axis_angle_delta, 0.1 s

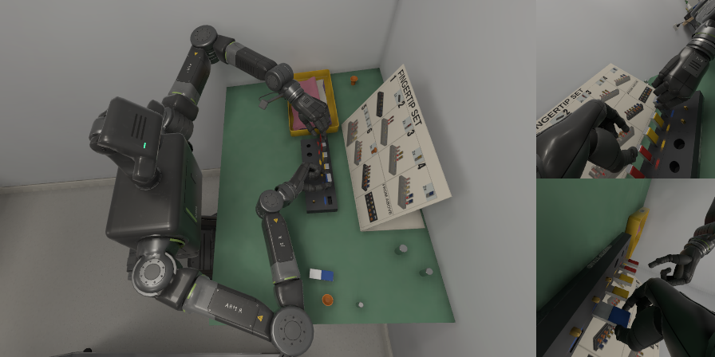R 503 35 86, 93 -5 -37, 5 100 1, 13, tips 14 27 124, 15 65 125, 7 45 63, -10 43 56, -22 42 51. L 505 178 129, 28 -35 -90, -56 70 -44, 14, tips 15 -26 124, 15 -68 126, 6 -43 74, -10 -40 66, -21 -39 60. Base. Camera 394 -324 846, -9 46 -89, 99 -9 -14

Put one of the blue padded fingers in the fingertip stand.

right position: 0.0 0.1 -0.4; gripper: 0.0; thumb: 0.1 1.2 -0.3; index: 0.2 -1.1 -0.3; middle: 0.0 0.0 0.0; ring: 0.0 0.0 0.0; little: 0.0 0.0 0.0
left position: 0.0 0.0 0.0; gripper: 1.5; thumb: 0.0 0.0 0.0; index: 0.0 0.1 0.0; middle: 0.0 0.0 0.0; ring: 0.0 0.0 -0.1; little: 0.0 0.0 0.0
base: 0.0 0.0 0.0
